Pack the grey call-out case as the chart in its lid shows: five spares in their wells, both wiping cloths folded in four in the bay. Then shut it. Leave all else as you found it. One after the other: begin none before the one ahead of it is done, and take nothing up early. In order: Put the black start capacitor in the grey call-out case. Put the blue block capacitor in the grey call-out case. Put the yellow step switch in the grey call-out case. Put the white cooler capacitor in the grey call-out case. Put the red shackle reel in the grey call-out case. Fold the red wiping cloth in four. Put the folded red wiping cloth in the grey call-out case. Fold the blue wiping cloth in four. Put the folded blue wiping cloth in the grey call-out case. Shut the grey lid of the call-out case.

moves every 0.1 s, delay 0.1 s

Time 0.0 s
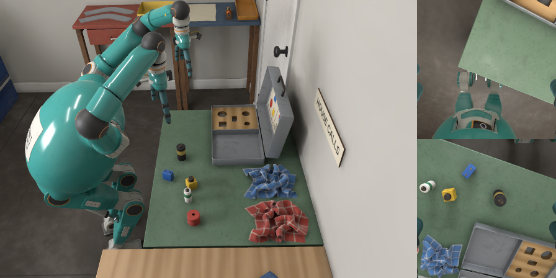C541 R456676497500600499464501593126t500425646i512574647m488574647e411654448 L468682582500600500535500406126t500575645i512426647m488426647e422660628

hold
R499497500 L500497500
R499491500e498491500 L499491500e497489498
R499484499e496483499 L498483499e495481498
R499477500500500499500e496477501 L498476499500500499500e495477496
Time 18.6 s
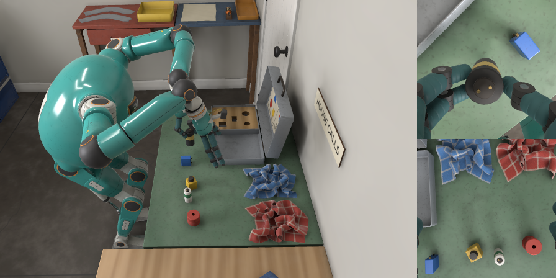C541 R503691461541591500500500400126t500425646i512574647m488574647e417664428 L478723523512599488429500429028t500522645i512477647m488478646e468660607

L537500537
L537500537
L536500538
L536500538
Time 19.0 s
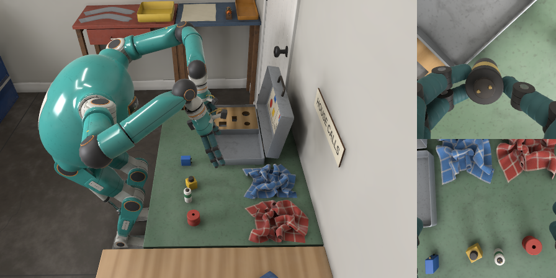C541 R503691461541591500500500400126t500425646i512574647m488574647e417664428 L493723538512599488429500429028t500522645i512477647m488478646e470662618

L537499537
L537500537
L536500537e498503519
L536500538
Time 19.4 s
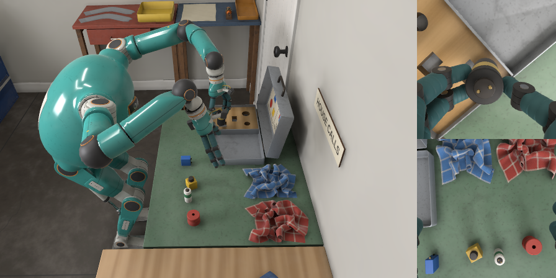C541 R503691461541591500500500400126t500425646i512574647m488574647e417664428 L509723554511599488429499429028t500522645i512477647m488478646e470666629

L537499538
L537500538
L537500537
L534500535501499499500
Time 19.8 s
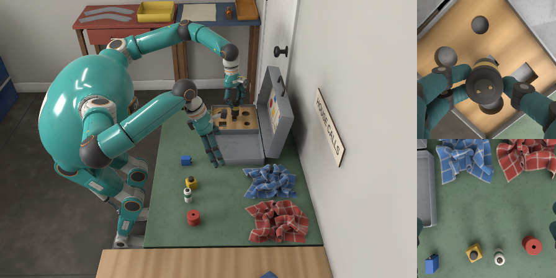C541 R503691461541591500500500400126t500425646i512574647m488574647e417664428 L525723570511599488429499429028t500522645i512477647m488478646e470668634

L521500522
L507500507500500499500
hold
hold
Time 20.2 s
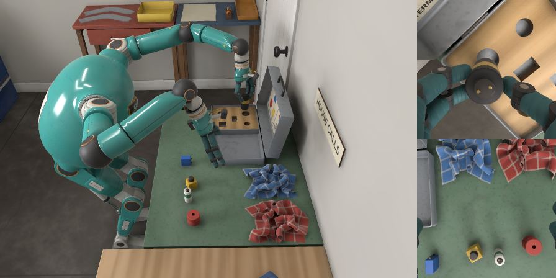C541 R503691461541591500500500400126t500425646i512574647m488574647e417664428 L535723580512599488430500429028t500522645i512477647m488478646e470670635

hold
hold
L501505497
L502510494501500499500
L501512495
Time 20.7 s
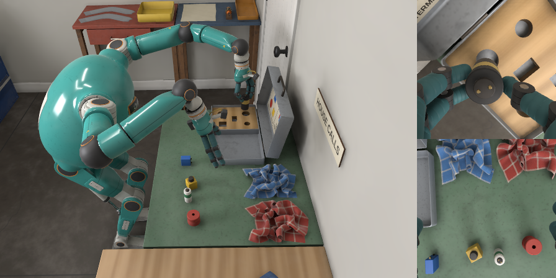C541 R503691461541591500500500400126t500425646i512574647m488574647e417664428 L535723580512599488430500429028t500522645i512477647m488478646e471670634

L500509498
L500505500
hold
hold
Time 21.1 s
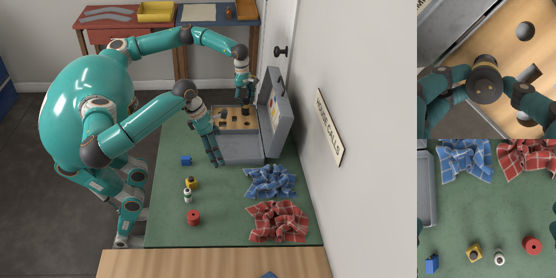C541 R503691461541591500500500400126t500425646i512574647m488574647e417664428 L535727578513599489430501429028t500522645i512477647m488478646e471672633

L501501499
L503502498
L502502498
L501503499
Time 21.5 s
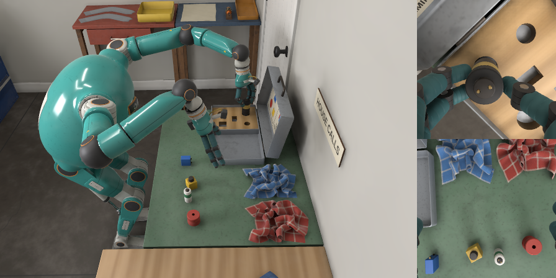C541 R503691461541591500500500400126t500425646i512574647m488574647e417664428 L536728578513599489430501429028t500522645i512477647m488478646e471673632

L500503500
L500503501
L500502500
L500503500
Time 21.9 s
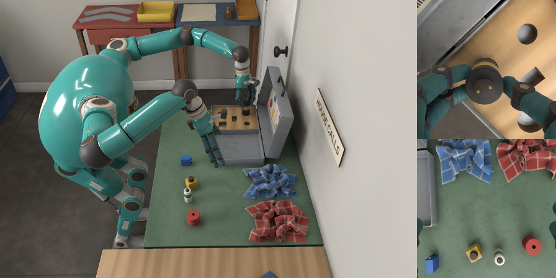C541 R503691461541591500500500400126t500425646i512574647m488574647e417664428 L536729578513599489430501429028t500522645i512477647m488478646e471673632

L500505500
L499507500
L499508500
L500508500
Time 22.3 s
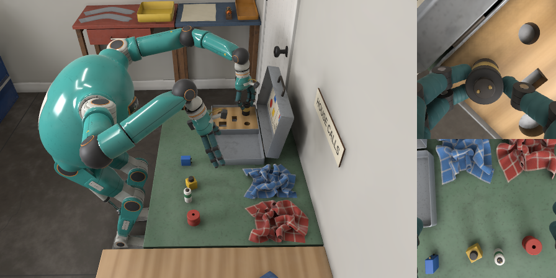C541 R503691461541591500500500400126t500425646i512574647m488574647e417664428 L536732578513599489430501429028t500522645i512477647m488478646e472674633

hold
L500501500
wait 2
L500501500t500494499i500506499m500505499
Lt500501500i500501500m500501500
Lt500501500i500498500m500498500
Lt500502500i500497500m500497500
Lt500503500i500496500m500496500
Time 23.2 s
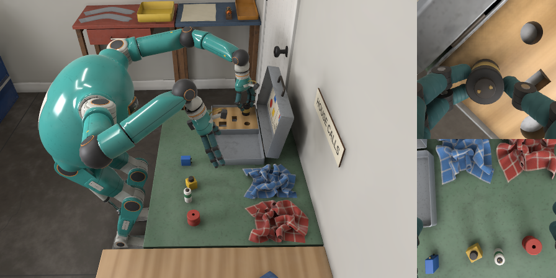C541 R503691461541591500500500400126t500425646i512574647m488574647e417664428 L536733578513599489430501429031t500524645i512476647m488476647e472675633

Lt500505500i500495500m500495500
Li500497500
Lt500503500m500498500
hold
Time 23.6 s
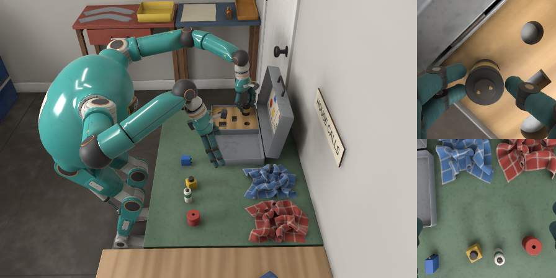C541 R503691461541591500500500400126t500425646i512574647m488574647e417664428 L536734578513599489430501429040t500529645i512471647m488472647e472676633

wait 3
R490512515500500507500t500508500i500492500m500492500
R481524530500500514500t500512500i500488500m500488500
R478528536500500517500t500511500i500489500m500489500
R478527536499500518500t500509499i500490499m500490499
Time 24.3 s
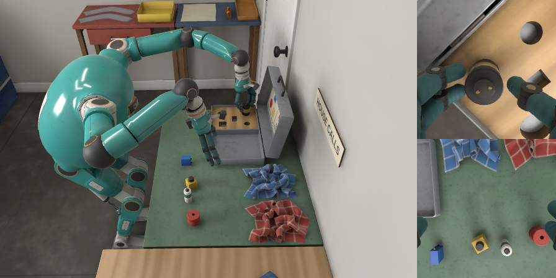C541 R497698469528596500500500400112t500434646i512564647m488564647e423666430 L536734578513599489430501429041t500530645i512471647m488471647e472676633

R478528536499500518500t500507500i500489500m500489500
R478528536500501517500t500506500i500489500m500489500
R478528536500501517500t500506500i500488500m500488500e527507512
R478529535500500517500t500507500i500489500m500489500e528506515
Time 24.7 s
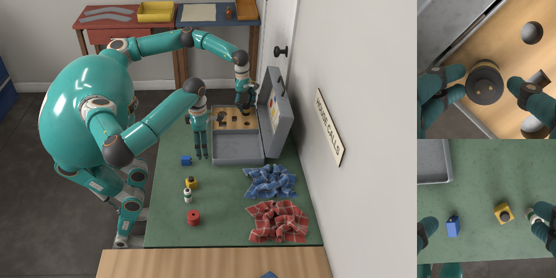C541 R488708483506600500499500400093t500442646i512553647m488553647e433668433 L536734578513599489430501429041t500530645i512471647m488471647e472675633

R479530535500500518500t500507500i500489500m500489500e529510516
R481531532500500518500t500508500i500488500m500488500
R487532522500500511500t500509500i500488500m500488500
R493532511501500504500t500509500i500489500m500489500
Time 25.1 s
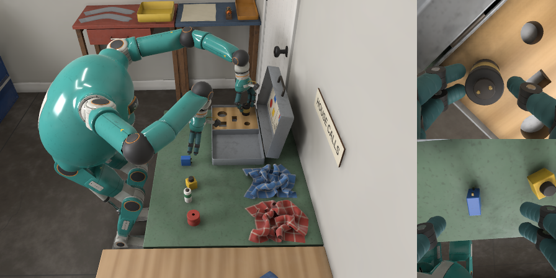C541 R478722498479598500499499400072t500451646i512540647m488540647e445673440 L536734578513599489430501429041t500530645i512471647m488471647e472675633

R497520504t500509500i500495500m500495500
R499507501t500510500i500496500m500496500
Ri500499500m500499500
Rt500505499i500494499m500494499
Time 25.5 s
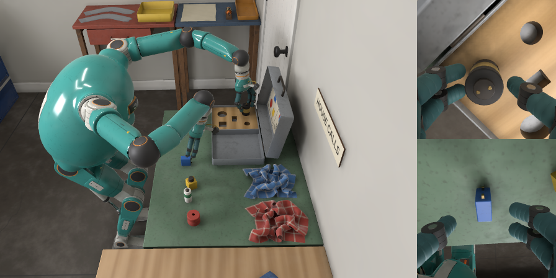C541 R476730501476597501499500400052t500462646i512530647m488530647e447676440 L536734578513599489430501429041t500530645i512471647m488471647e472675633

Rt500504500i500499500m500499500
R500502500500500501500t500506499i500496499m500496499
R500512501500500506500t500503500i500502500m500502500
R499522503499501511500
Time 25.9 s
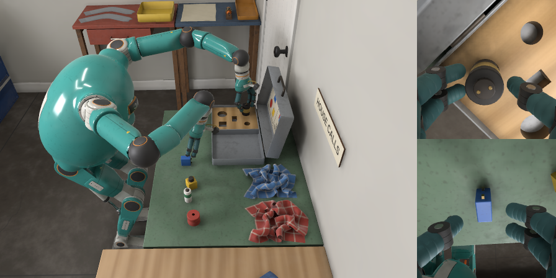C541 R476731501474597501499500400040t500469645i512527646m488527646e448678441 L536734578513599489430501429041t500530645i512471647m488471647e472675633

R497525503499501510500
R496522502500500506500
R494520500
R494517500
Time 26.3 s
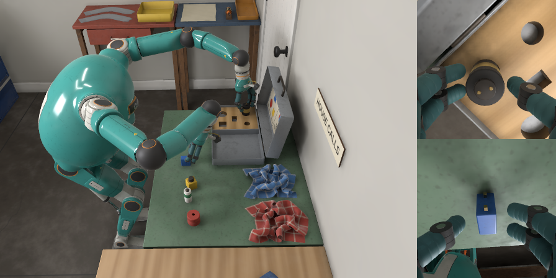C541 R475740502463593500498500400042t500470645i512529646m488529646e451682443 L536734578513599489430501429041t500530645i512471647m488471647e472675633

R496510500
hold
hold
hold
Rt500505500i500495500m500495500
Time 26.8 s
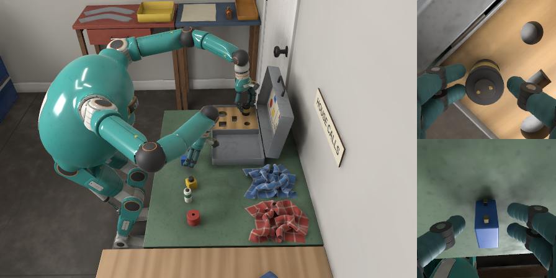C541 R473745502463593500498500400042t500470645i512529646m488529646e451684442 L536734578513599489430501429041t500530645i512471647m488471647e472675633

hold
Rt500505500
Rt500505500i500495500m500495500
Rt500505500i500496500m500495500
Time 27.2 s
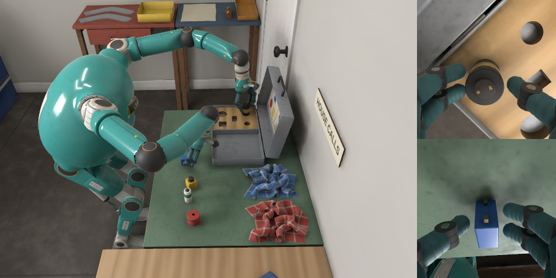C541 R473745502463593500498500400032t500475645i512524646m488524646e451684442 L536734578513599489430501429041t500530645i512471647m488471647e472675633

Rt500505500i500495500
Rt500505500i500495500m500495500
Rt500505500i500496500m500496500
Rt500505500i500495500m500495500
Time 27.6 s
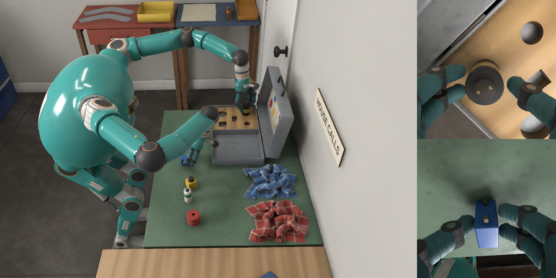C541 R473745502463593500498500400021t500481645i512519646m488519646e451684442 L536734578513599489430501429041t500530645i512471647m488471647e472675633

Rt500501500i500499500m500499500
Rt500506497i500496498m500495498
Rt500512495i500491497m500491497
Rt500516493i500488495m500488495
hold
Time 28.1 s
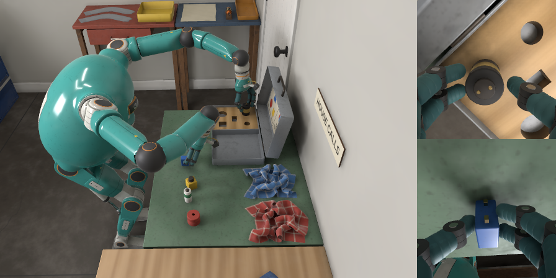C541 R473745502463593500498500400017t500483645i512517646m488517646e451684442 L536734578513599489430501429041t500530645i512471647m488471647e472675633

R499492500i500488496m500488496
R499479500
R500469500
R500466501
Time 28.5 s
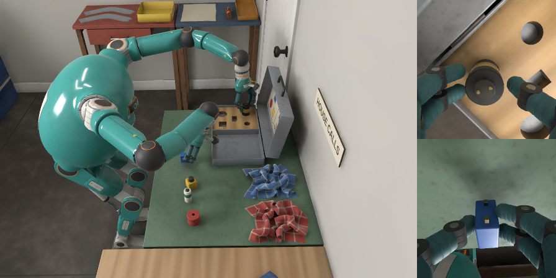C541 R473737502463593500498500400017t500483645i512517646m488517646e450681442 L536734578513599489430501429041t500530645i512471647m488471647e472675633

R499470502499502498500e497485500 Le500500500
R499479502498505493500
R499486502497507489500
R499491503497509487500
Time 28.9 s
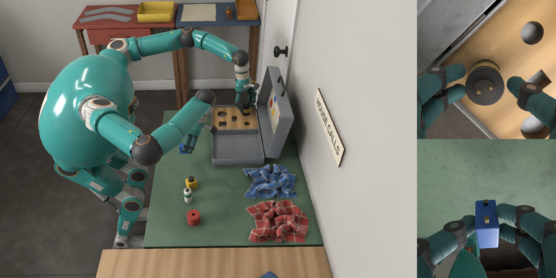C541 R473727503472596500492498400017t500483645i512517646m488517646e448675441 L536734578513599489430501429041t500530645i512471647m488471647e472675633

R500494503497510486500
R500495503496510485500
R499495503496510485500
R499496503496510485500
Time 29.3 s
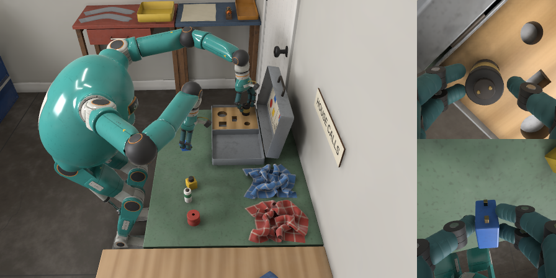C541 R473725504493600497476495403017t500483645i512517646m488517646e445672439 L536734578513599489430501429041t500530645i512471647m488471647e472675633

R500497503496510485500
R500497504496510485500
R500497504496510486500
R500498503496510486500
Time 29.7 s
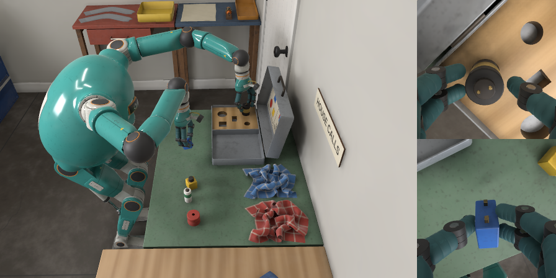C541 R474723506514598490461496408017t500483645i512517646m488517646e445670440 L536734578513599489430501429041t500530645i512471647m488471647e472675633

R500500503495510485500
R500501504494510486500
R500501504492508488500e525512520
R501502504493507491500e531538522 Le500499499
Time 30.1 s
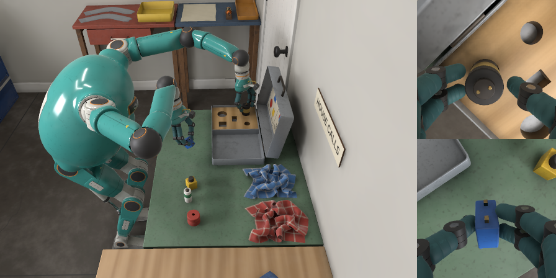C541 R474723507530593480449498414017t500483645i512517646m488517646e449670443 L536734578513599489430501429041t500530645i512471647m488471647e472675633

R500503502496504495500e522540515
R500502500499502498500
hold
hold
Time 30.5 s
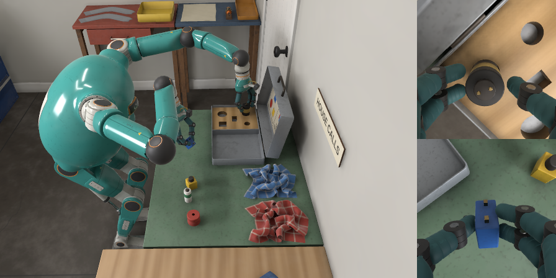C541 R474724507535590474444498417017t500483645i512517646m488517646e458682449 L536734578513599489430501429041t500530645i512471647m488471647e472675633

hold
R507502510497506497500
R515504519495512494500
R518503524494514492500
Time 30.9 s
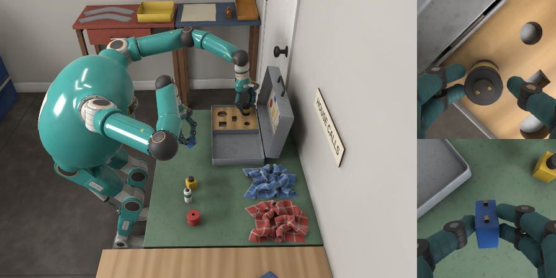C541 R477725511536587467437497423017t500483645i512517646m488517646e463678457 L536734578513599489430501429041t500530645i512471647m488471647e472675633

R517504523494514491500
R513506519493514491500
R510508515492512491500
R506509511490508490500
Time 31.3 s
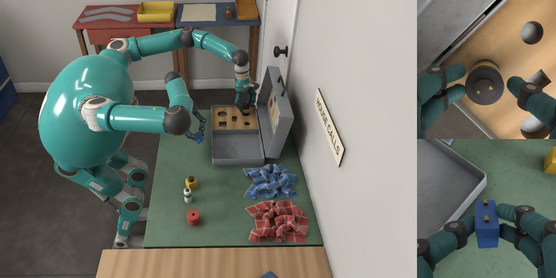C541 R483727519538579452423498436017t500483645i512517646m488517646e470671471 L536734578513599489430501429041t500530645i512471647m488471647e472675633

R502509507488505490500
R499509505487504490500
R498510504486504490500
R498511503486504490500
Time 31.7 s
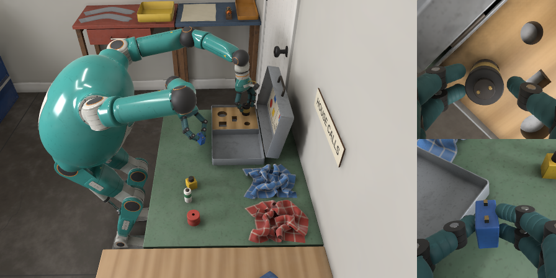C541 R484732521544560433417499444017t500483645i512517646m488517646e474663495 L536734578513599489430501429041t500530645i512471647m488471647e472675633

R498512502487504490500
R498512502488504491500
R499512502489504492500
R499512502493502495500e497503529
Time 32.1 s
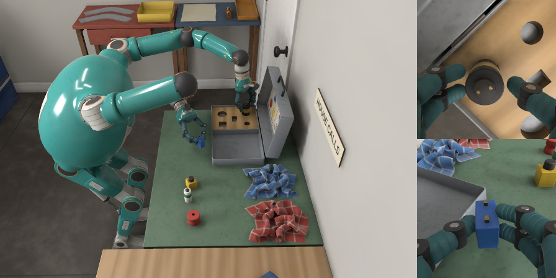C541 R483736522547542422414499448017t500483645i512517646m488517646e474663510 L536734578513599489430501429041t500530645i512471647m488471647e472675633

R499512501e497500518
R499512500e498501511
R500513500e499505509
R500513500e499503508
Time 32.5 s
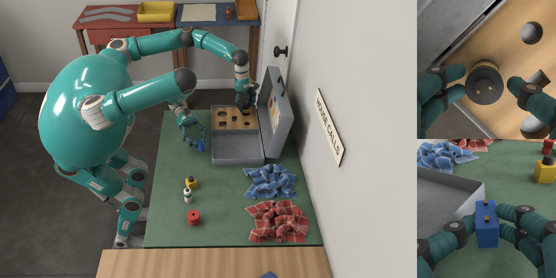C541 R483742522547537420414500449017t500483645i512517646m488517646e473665521 L536734578513599489430501429041t500530645i512471647m488471647e472675633

R500512500e499504508
R500507500e499501505
hold
hold
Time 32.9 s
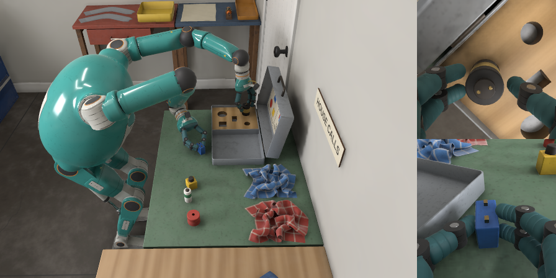C541 R483745522547537420414499449017t500483645i512517646m488517646e473666524 L536734578513599489430501429041t500530645i512471647m488471647e472675633

hold
Rt500511496i500491497m500491497 L500485500t500504500i500496500m500496500
Rt500504499i500497499m500497499 L500470501t500510500i500491500m500491500
Rt500499500i500501500m500501500 L496465506500497500500t500509500m500491500
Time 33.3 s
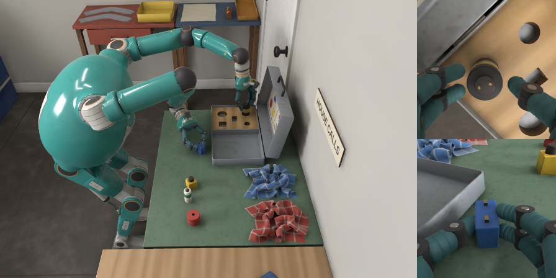C541 R483745522547537420414499449017t500483645i512517646m488517646e473666524 L536729578513599489430501429045t500532645i512470647m488470647e472674633

Rt500498500i500502500m500502500 L491471514500492500500
Rt500497500i500503500m500503500 L484482525500483500500
R500500501t500496500i500504500m500504500 L477492535499474499500
Rt500489500i500510500m500510500 L473497541499471499500i500499500
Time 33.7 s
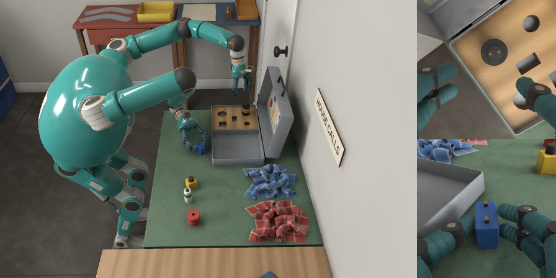C541 R483745522547537420414499449024t500479645i512520646m488520646e473666524 L530719588516598492449501414059t500539645i512463647m488462647e467666645

R500499501501500501500i500509500m500509500 L473499542499471500500e478487541
R500494501507500504500i500507500m500507500e497482491 L473500541499470500500
R499489501513501507500t500497500e494468482 L472500541500470500500
R498487501515501509500e494468472 L472499542500471500500
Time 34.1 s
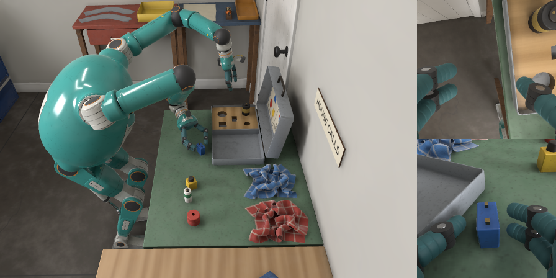C541 R483743522544547424414500450042t500470645i512529646m488529647e471658520 L518718607520598499491501400060t500539645i512462647m488462647e456661663

R499487501516500510500e495473463 L475500539499473499500
R501490499520500512500 L484501524500483500500
R502492497524500514500e495488432
R502494495526500515500e491496425 L500500499500499501500
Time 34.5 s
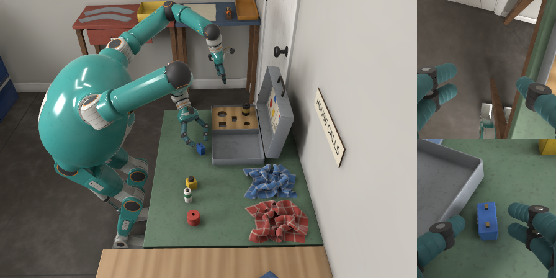C541 R483739523536571439414500450043t500469645i512530646m488530647e470650506 L511718618521598504517500402060t500539645i512462647m488462647e449660671

R503495494526500516500
R503494494526500516500
R503495494526500516500
R503496494526500516500
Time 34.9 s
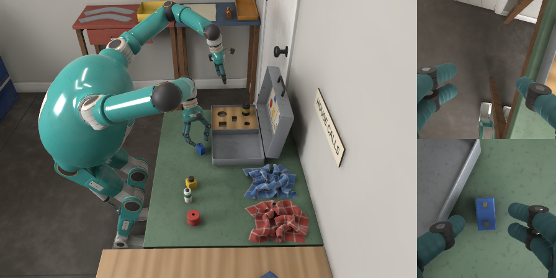C541 R483737522516595472414500450043t500469645i512530646m488530647e463650474 L511718618520598503518500402060t500539645i512462647m488462647e449660671

R503496495525500515500
R502497497516500509500
hold
hold
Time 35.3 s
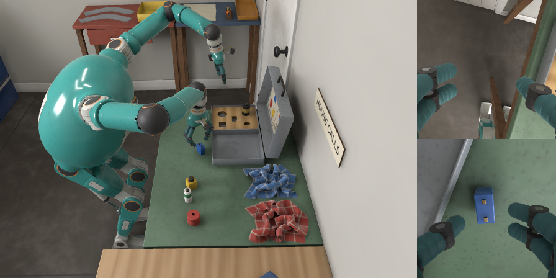C541 R484735520500600501413500450043t500469645i512530646m488530647e454656455 L511718618520598503518500402060t500539645i512462647m488462647e449660671

R500500500
R501501499
R502508498500498500500 L500500500
R503516497499496500500e504504502
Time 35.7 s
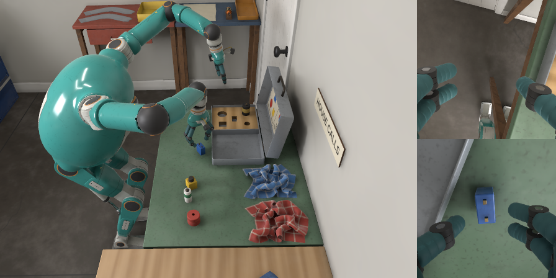C541 R484736520500600500414500450043t500469645i512530646m488530647e454656455 L511718618520598503518500402060t500539645i512462647m488462647e449660671

R503518498e505505503
R501515499e504504503
R500508500
R500502500
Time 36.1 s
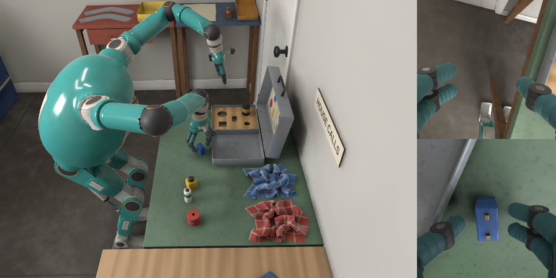C541 R485743520500600499415500447043t500469645i512530646m488530647e456659456 L511718618520598503518500402060t500539645i512462647m488462647e449660671

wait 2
Rt500504500i500496500m500496500
Rt500505500i500495500m500495500
Rt500505500m500495500
Rt500505500i500495500m500495500
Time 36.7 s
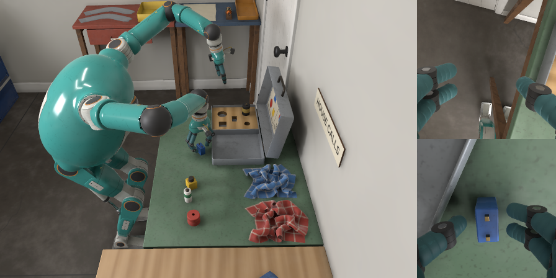C541 R485743519500600499415500447036t500473645i512526646m488526647e456659456 L511718618520598503518500402060t500539645i512462647m488462647e449660671

Rt500505500i500495500m500495500
Rt500505500i500495500m500495500
Rt500505500i500495500m500495500
Rt500505500i500495500m500495500
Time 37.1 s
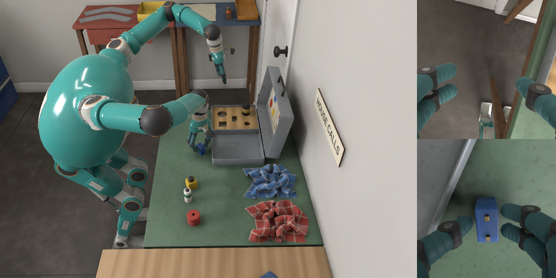C541 R485743519500600499415500447026t500478645i512521646m488521647e456659456 L511718618520598503518500402060t500539645i512462647m488462647e449660671

Rt500505500i500495500m500495500
Rt500500501i500495500m500495500
Rt500504499i500497499m500497499
Rt500509496i500494497m500494497
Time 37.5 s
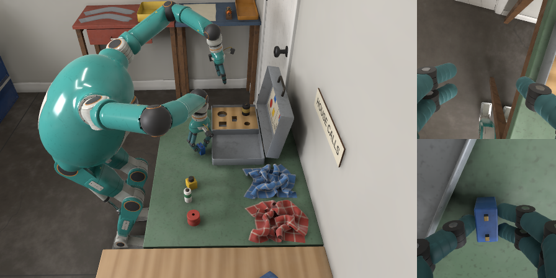C541 R485743519500600499415500447019t500481646i512518647m488518647e456659456 L511718618520598503518500402060t500539645i512462647m488462647e449660671

R500499500t500514493i500492496m500492496
R500487500
R501475502t500513495i500490497m500490497
R507473511501503500500t500512496
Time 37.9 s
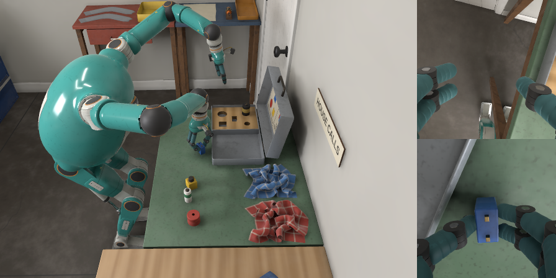C541 R485741519500600499415500447017t500483644i512517646m488517646e456658455 L511718618520598503518500402060t500539645i512462647m488462647e449660671

R515478522500507500500
R523488533500510500500
R529496540500512500500e523496541
R531499543500513500500e524500547
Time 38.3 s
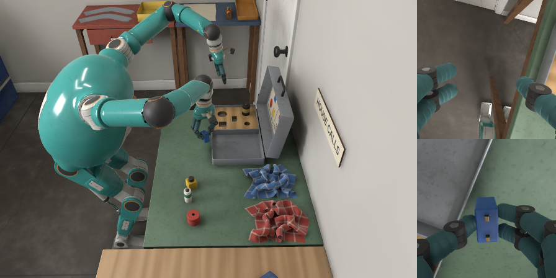C541 R493732530500600500410500457017t500483645i512517646m488517646e462654468 L511718618520598503518500402060t500539645i512462647m488462647e449660671

R531499544500513500500e521502548
R531500543501513500500
R531500542501513499500
R530499542500513499500
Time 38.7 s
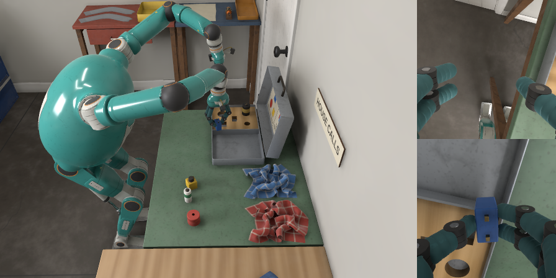C541 R507732549499600500403499476017t500483645i512517646m488517646e471657489 L511718618520598503518500402060t500539645i512462647m488462647e449660671

R531499543500513499500
R531499544501513499500
R529499540501512499500
R518499525500507499500
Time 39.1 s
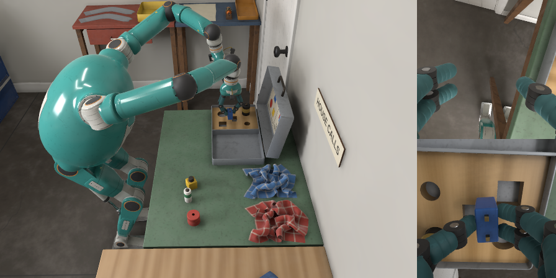C541 R519731565499600500400499493017t500483645i512517646m488517646e474662507 L511718618520598503518500402060t500539645i512462647m488462647e449660671

R506500508
hold
hold
hold
